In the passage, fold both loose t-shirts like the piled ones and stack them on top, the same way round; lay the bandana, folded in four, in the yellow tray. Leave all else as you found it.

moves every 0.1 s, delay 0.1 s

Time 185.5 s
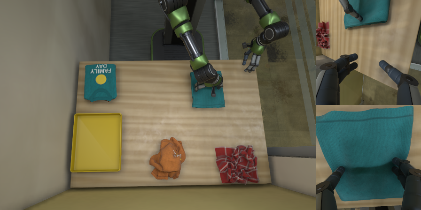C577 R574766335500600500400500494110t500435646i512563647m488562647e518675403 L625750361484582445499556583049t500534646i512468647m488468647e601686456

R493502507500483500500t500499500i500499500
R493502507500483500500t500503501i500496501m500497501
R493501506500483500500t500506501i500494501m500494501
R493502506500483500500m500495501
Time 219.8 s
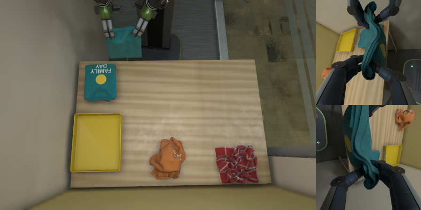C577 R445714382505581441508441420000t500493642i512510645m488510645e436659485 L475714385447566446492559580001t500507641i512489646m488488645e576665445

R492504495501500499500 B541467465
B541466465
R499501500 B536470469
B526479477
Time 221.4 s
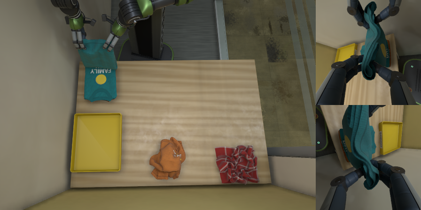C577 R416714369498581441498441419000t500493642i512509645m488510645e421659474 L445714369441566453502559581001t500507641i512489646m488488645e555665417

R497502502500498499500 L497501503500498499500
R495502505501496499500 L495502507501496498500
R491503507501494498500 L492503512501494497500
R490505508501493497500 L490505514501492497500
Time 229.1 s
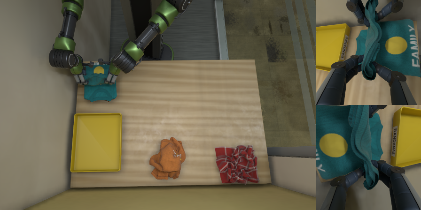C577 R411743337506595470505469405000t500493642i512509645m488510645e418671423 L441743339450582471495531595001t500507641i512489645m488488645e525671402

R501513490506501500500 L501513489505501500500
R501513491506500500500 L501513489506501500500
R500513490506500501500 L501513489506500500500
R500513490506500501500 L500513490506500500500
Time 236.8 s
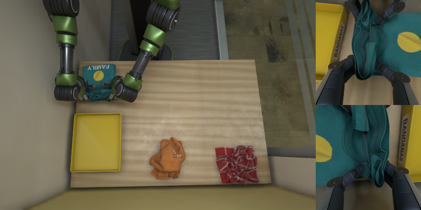C577 R412756324505600497504497400024t500478645i512519646m488519646e415659384 L441756325449586495496504600023t500521646i512481647m488481647e509665375

Rt500493500i500503500m500503500 Lt500503500i500497500m500497500
L500501500
R500501500t500494500i500504500m500504500 Lt500504500i500496500m500496500
Lt500502500
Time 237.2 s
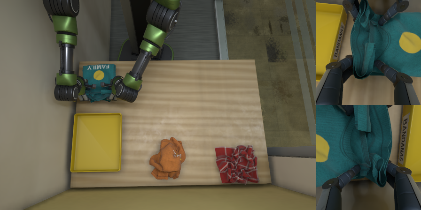C577 R412756324505600497504497400033t500472645i512522646m488522646e415659384 L441756325449586495496504600029t500524646i512478647m488478647e509665374

R500500500m500503500 L500500500t500503500i500497500m500497500
hold
Rt500502500i500498500m500498500
Rt500508498i500494499m500494499
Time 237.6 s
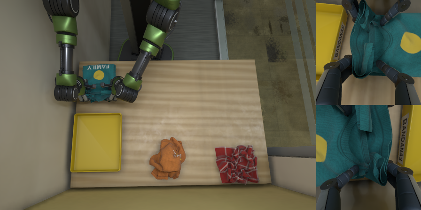C577 R412756323505600497504497400037t500470645i512524646m488525646e415659384 L441756324449586495496504600034t500526645i512475647m488475647e509665374

Rt500513497i500491498m500490498 Lt500499500
Rt500512497i500491498m500491498
Rt500506499i500495499m500495499
Rt500501500i500498500m500498500
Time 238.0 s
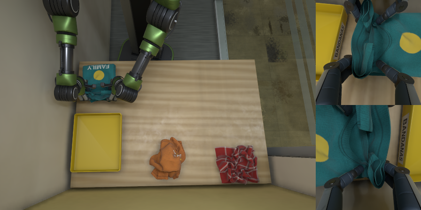C577 R412756323505600497504497400018t500481644i512516645m488516645e415659384 L441756324449586495496504600033t500526645i512475647m488475647e509665374

Rt500498501i500500501m500500501
Rt500498501i500501501m500501501
Rt500497502m500501501
Rm500501501
Ri500501501
hold
R501501501
L501501502
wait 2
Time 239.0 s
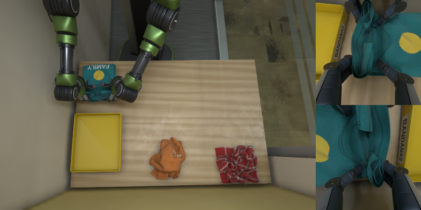C577 R412756323505600497504497400021t500479645i512517646m488517646e415659384 L441756325449586495496504600033t500526645i512475647m488475647e509665374

L500500501
Rt500499500
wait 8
R500500501m500501500 Lt500502500i500499500m500498500
Rt500498500i500503500m500503500 L500501500t500504500i500496500m500496500
R500500500t500493500i500510500m500510500 L500501499t500504500
R500500498t500497500i500507500m500506500 L500500498t500504500i500496500m500497500
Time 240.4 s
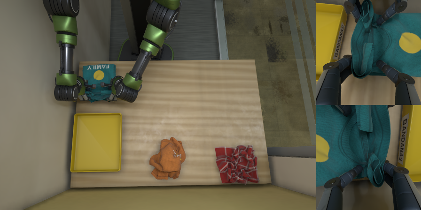C577 R412756323505600497504497400024t500477645i512518647m488518646e415659384 L441756325449586495496504600038t500528645i512473647m488473647e509665375

R501500497499500500500t500490500i500512500m500512500 L500500497t500505500i500496500m500496500
R501499496t500495501i500505500m500505500 L500500496499501500500m500496500
R501499496498501499500t500491500i500509500m500509500 L500500495t500505500i500495500m500495500
R500499495t500496500i500504500m500504500 L500499494498501500500
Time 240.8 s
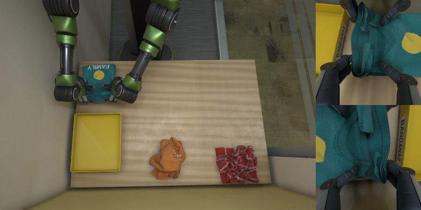C577 R412755322505600496504496400042t500469645i512529647m488529646e415659383 L441755323449586495496504600047t500533645i512469647m488469647e509664373

R500500495498500500500t500495500i500506500m500506500 L500500494t500503500i500496500m500496500
R500500494498500500500t500497500m500504500 L501500494498500500500t500503500i500497500
R500500494497500500500t500497500m500504500 L501500493498500500500t500502500
R500499493i500502500 L501500492497500499500m500498500
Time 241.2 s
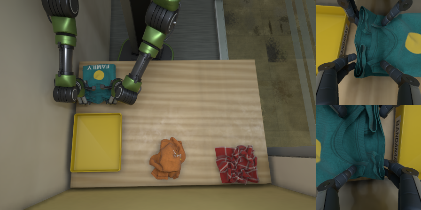C577 R412755320506600494503493400053t500464645i512535647m488534646e415658382 L441755321449586493497506600055t500537645i512465647m488465647e508664372

R500499492497500500500 L500500491497500499500t500501500
R500499490496500500500 L500499491496500500500m500499500
R501500490496500500500 L500499490496500500500
R501500489495500500500t500499500i500501500m500501500 L500499490495500500500i500499500
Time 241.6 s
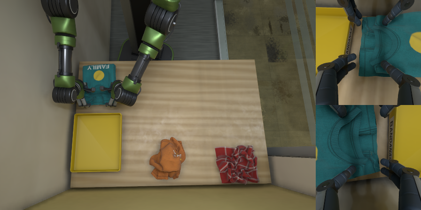C577 R412754316506599490503489401056t500463645i512536647m488536646e415658381 L441755317449585490497510599057t500538645i512464647m488464647e507663371

R501500490496500500500 L500500490495500500500
R500500491496500500500 L500500491496500500500
R500500492497500500500 L501500493497500500500
R500500494497500500500 L500500494498500500500
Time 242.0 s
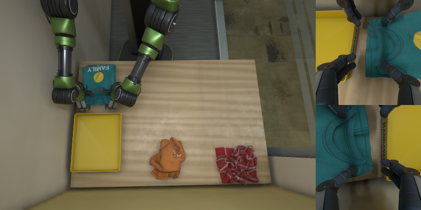C577 R412754312506599484503484401058t500461645i512537647m488537646e415657380 L441754313449585485497516599057t500538645i512464647m488464647e507663370

hold
L500500499499500500500
hold
hold
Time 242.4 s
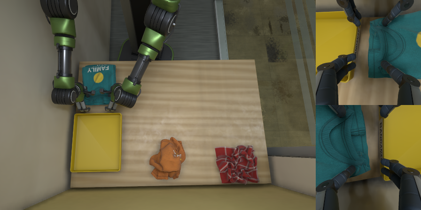C577 R412754311506598483503483402058t500461645i512537647m488537646e415657380 L441754312449585484497517599057t500538645i512463647m488464647e507662369

hold
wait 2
R500494501499500500500 L500494501499500500500
R501486501498501500500 L501486501497501499500
R502478502496501500500 L502478501496501498500
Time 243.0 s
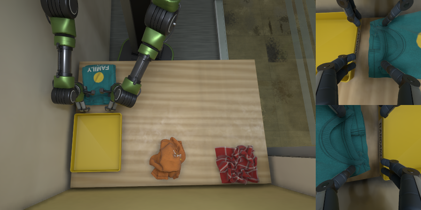C577 R412752311506598482503482402058t500461645i512537647m488537646e415659382 L441752312450585483497518598057t500538645i512463647m488464647e508663372

R504473502494501500500i500499500 L504473502494501497500t500499500i500501500m500501500
R509471504492501501500t500504500i500497500m500497500 L513470502493500496500
R515470505490501501500t500503500i500498500m500498500 L525469503491499495500
R523471507488501502500t500504500i500497500m500496500 L539471503491498494500t500496500i500503500m500503500
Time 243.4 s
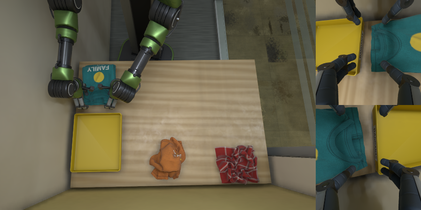C577 R414743312505597475502475403055t500463645i512535647m488536646e416663390 L444743312453585478499525597056t500537645i512464647m488464647e511666378

R529473509487501502500t500502500i500499500m500498500 L549474503490497494500t500497500
R533477509487501503500t500503500i500497500m500497500 L556477503490497493500t500495499i500504499m500504499
R535481509488501502500t500501500i500499500m500499500 L558481503491497493500t500499500i500501500m500501500
R536486507490500501500t500504500i500497500m500497500 L556485503491497492500i500501500
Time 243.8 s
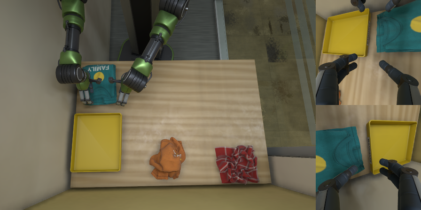C577 R424733314502592460502460408049t500466645i512533647m488533646e419668405 L462733313460585466498536593049t500533645i512467646m488467646e520670391

R535489506491500500500t500501500i500499500m500499500 L554489503492497492500t500500501
R535491505492500500500 L551491504492497493500i500501500m500501500
R536493506493500500500 L550493504493497493500t500499500m500501500
R538494505493500499500 L550494504493496493500i500501500m500502500
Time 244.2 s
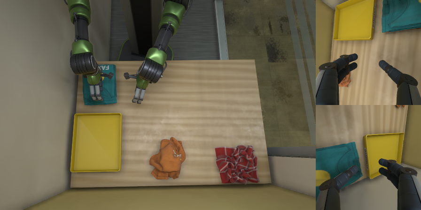C577 R438728316501586449502449414047t500468645i512532647m488532646e422669414 L484729314470584455499546589048t500533646i512468646m488467647e527671405

R539495505494499499500t500501500i500499500 L550494504493496493500m500501500
R540495504494499498500t500500501m500499500 L550495504493496493500i500501500m500501500
R542495504495499498500t500501500m500499500 L551496504493496493500t500499500
R544497504495499498500 L552497504493496493500t500496499i500503499m500503499
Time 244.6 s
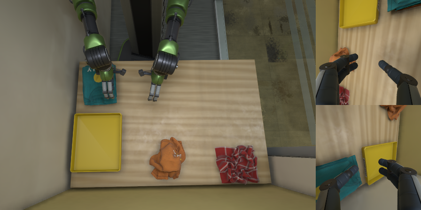C577 R451727317502583444502444417046t500468646i512531647m488531646e423670416 L500726315478583448499553585047t500533646i512468647m488468647e528670413

R545497504496498498500 L552498505494495493500t500499500i500501500m500501500
R542498503496498498500 L548498504494495494500
R538499502 L543499504495496494500
R530500502498499498500 L533500503496497495500t500501500
